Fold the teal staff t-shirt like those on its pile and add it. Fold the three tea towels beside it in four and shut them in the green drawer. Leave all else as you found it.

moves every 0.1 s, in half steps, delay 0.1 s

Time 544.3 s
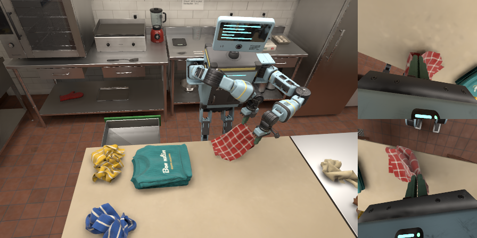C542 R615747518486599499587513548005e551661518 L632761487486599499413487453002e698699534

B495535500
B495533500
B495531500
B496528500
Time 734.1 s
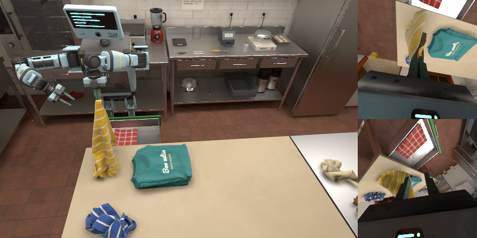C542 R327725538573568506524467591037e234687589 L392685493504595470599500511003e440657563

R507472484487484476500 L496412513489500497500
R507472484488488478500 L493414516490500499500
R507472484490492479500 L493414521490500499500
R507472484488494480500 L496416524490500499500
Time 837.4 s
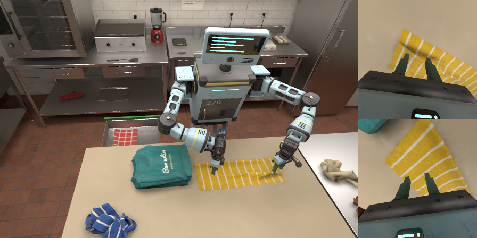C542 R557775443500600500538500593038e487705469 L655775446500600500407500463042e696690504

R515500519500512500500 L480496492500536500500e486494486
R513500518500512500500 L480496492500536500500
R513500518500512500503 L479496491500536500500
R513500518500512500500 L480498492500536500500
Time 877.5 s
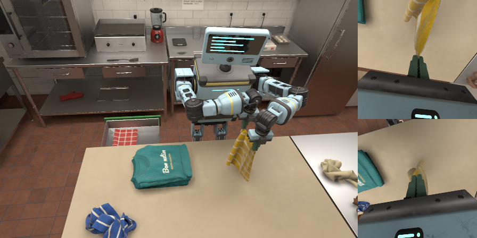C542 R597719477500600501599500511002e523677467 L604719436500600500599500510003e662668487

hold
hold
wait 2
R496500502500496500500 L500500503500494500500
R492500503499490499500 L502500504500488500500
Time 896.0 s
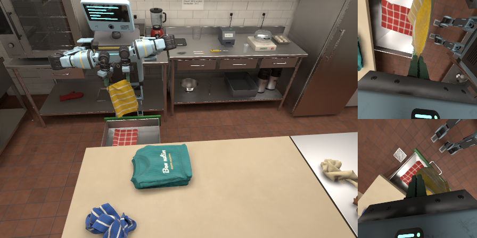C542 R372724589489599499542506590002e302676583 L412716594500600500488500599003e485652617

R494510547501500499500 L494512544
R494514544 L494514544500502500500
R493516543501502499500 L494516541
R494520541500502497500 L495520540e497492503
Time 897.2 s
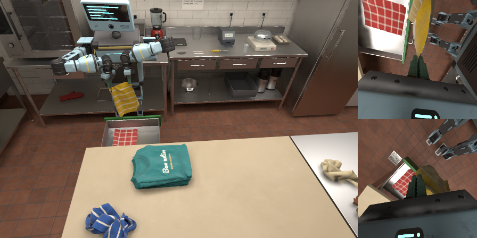C542 R369742608491600499543505590002e303684582 L409734613500600500489500599003e483655614

R499546504e500522497 L499546504e487516485
R500544500e500526497 L500544500e490520485
R502536486e494522500 L502536486e495520485
R503526470e490516502 L503528470e501520490
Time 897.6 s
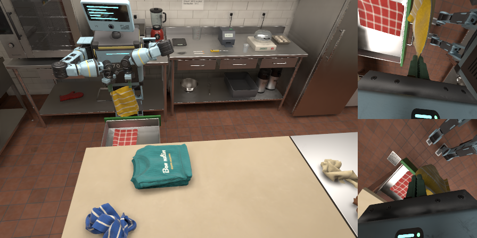C542 R369752609491600499543505590002e303690582 L409744613500600500489500599003e480658610

R503518459e489510503 L503520459e504518493
R506514456e490506502 L505516455e506516494
R506512456e494504500 L506512456
R506512456 L506512456
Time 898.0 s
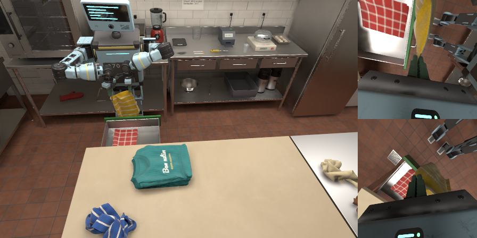C542 R370756600491600499543504590002e301693582 L410749604500600500489500599003e481663608

R505514457 L506516459
R506516459500498497500 L506518459
R506520462500496497500 L507524460
R508522463500496497500 L506528462
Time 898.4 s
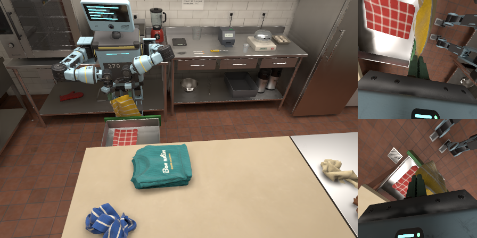C542 R371760590492600500542504591002e300694582 L411753595500600500489500599003e481667607

R509522464500496497500 L508528463
R508524466500494497500 L508528466
R508526466 L506530467
R506526467500496497500 L508534469e494518492
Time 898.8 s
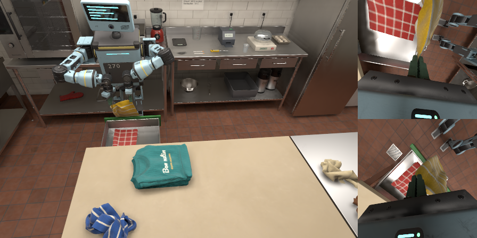C542 R372765582494600500539503592002e300697582 L413759587500600500489500599003e481672605

R506528470498494496500 L508536469e493516493
R506528473497492497500 L506536473497500500500
R508528474496492496500 L505536474494500500500
R506534476496492496500 L506542476
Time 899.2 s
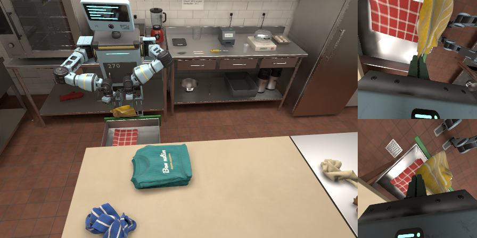C542 R374771576496600498534503594002e301700582 L415767580500600499489501599003e480676604

R505532477497492494500 L505540477496500499500
R505530480497492494500 L505540480496500499500
R504526487497494497500 L504532484496500502500
R504518490497496497500 L504524490497500500500
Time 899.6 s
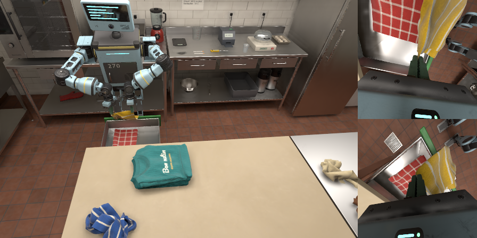C542 R375778571500600496529504596002e301705583 L416776576501600496489504599003e478682602

R503508494499498499500
L500504500
hold
hold
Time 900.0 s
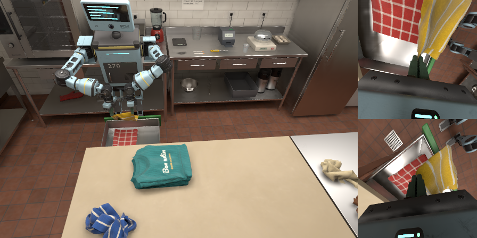C542 R375780570501600495527505596002e302706583 L416779575501600495489505599003e478684601

hold
hold
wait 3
B507500500
B521500500
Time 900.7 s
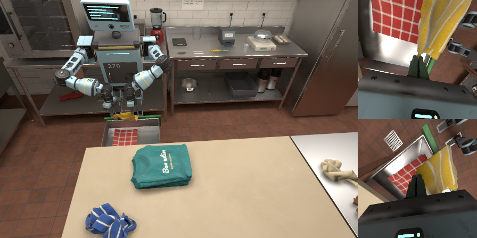C542 R375780570501600495527505596002e302706583 L416779575501600495489505599003e478684601

B537500500
R501506490 B547500500
B551500500
B546500500
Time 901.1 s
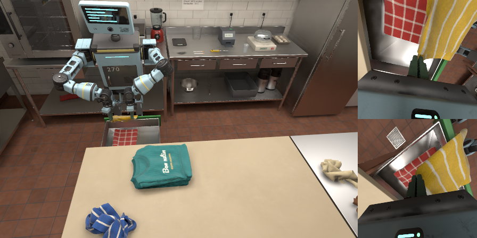C542 R377780550500600495527504596002e304706563 L419779554501600495489505599003e480684582

B534500500
B517500500
hold
L499496507497500500500
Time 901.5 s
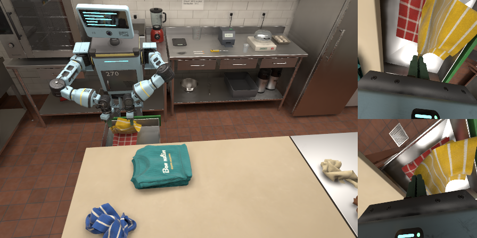C542 R379780540500600496527504596002e305706553 L420779544501600496489504599003e481684572

hold
hold
hold
hold
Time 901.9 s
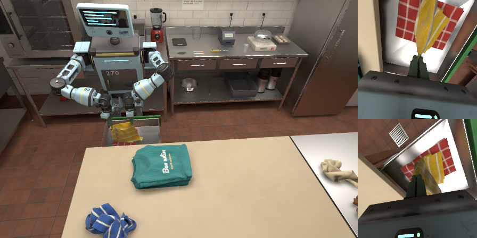C542 R378780542501600495527505596002e305706554 L420779546501600495489506599003e481684573

hold
hold
hold
hold
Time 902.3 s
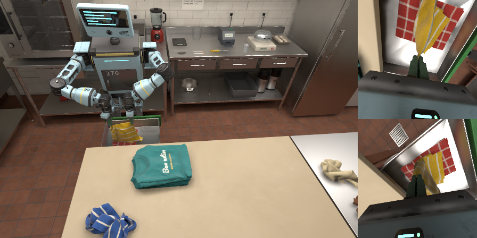C542 R378780541501600495527505596002e305706554 L420779546501600495489506599003e481684573

hold
hold
R500506497497498500500 L500508497497500500500
R500516494497496500500 L500518494
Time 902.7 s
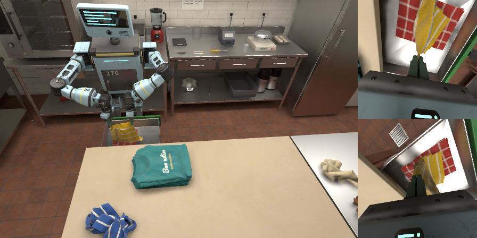C542 R378780541501600495527505596002e305706554 L420779546501600494489506599003e481684573

R501526493494494500500 L500528492494500500500
R503530489492494500500 L500534489492500500500
R501532487490494499500 L501536487491500497500
R500534486490492499500 L501536487491500497500
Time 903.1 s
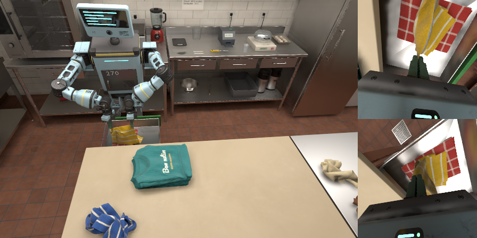C542 R379786539501599490523510597002e306709554 L420785544501599490489510599003e480688572

R501534484492492500500 L500536486492500500500
R502534486492492500500 L501536484492500500500
R502534486492492500500 L502536486492500500500
R502534486490492499500 L501536484490500499500
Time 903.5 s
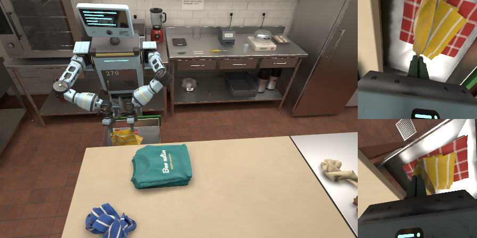C542 R379794536501599483517516597002e307712555 L420794540502599483490517598003e478693571

R502532483490492499500 L501534484490500499500e500540503
R502534483492492500500 L501534484492500500500e502544504
R502534483493494502500 L502534483493500499500
R502536483493494502500 L501534482493500499500
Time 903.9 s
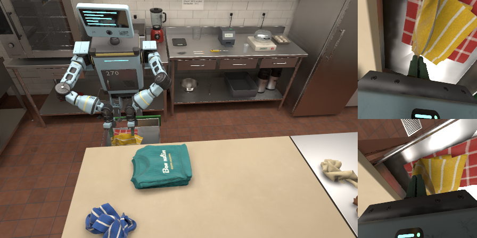C542 R379801532503597477511522597002e309716556 L420801537503597477490523597003e477701571

R501534482492492500500 L501534482492500500500
R504532482492492500500e513512501 L501534482492500500500
R504534482492492500500e516512501 L504534482493500499500
R504534482492494500500 L502534480493500499500e494536506
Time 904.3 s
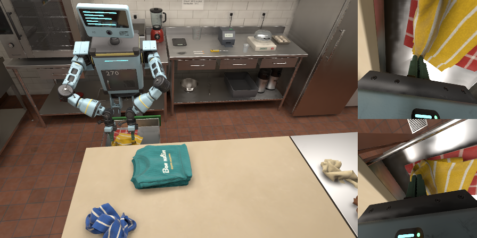C542 R380809528503596472506528596002e312720556 L421809533503596472490528595003e475707571

R502532480493494502500 L501532479492500500500e499544510
R501532482493492502500 L502534483493500499500e496538510
R502532483493492502500 L502532480494500500500
R504532482494494503500 L501532482494500500500
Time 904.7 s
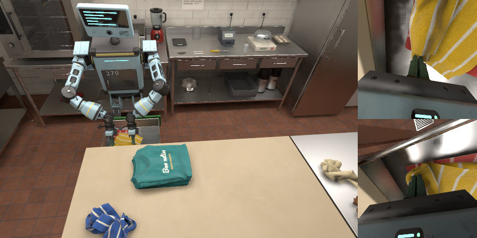C542 R380816524504594467500533594002e315723557 L421817529504594467490533594003e473715573

R502528486496496502500 L502526486
R501518490497496500500 L501518490497500500500
R500508494 L500510494
hold
